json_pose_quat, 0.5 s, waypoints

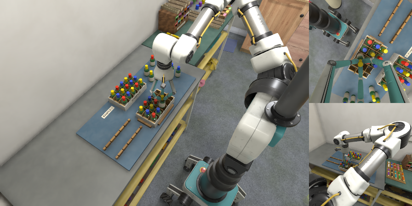R 427 -12 967, 0 0 -100, 100 9 1, 11, tips 0 -12 198, 11 6 198, -10 6 198. Base. Camera 106 448 1666, 38 -47 -80, -78 -62 0
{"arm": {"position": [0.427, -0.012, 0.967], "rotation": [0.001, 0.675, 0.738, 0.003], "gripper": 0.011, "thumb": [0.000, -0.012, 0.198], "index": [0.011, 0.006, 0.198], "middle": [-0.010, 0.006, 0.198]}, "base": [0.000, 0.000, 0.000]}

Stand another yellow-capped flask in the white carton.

{"arm": {"position": [0.427, -0.012, 0.912], "rotation": [0.004, 0.675, 0.738, 0.002], "gripper": 0.000, "thumb": [0.000, 0.000, 0.193], "index": [-0.007, -0.004, 0.190], "middle": [0.008, -0.005, 0.190]}}
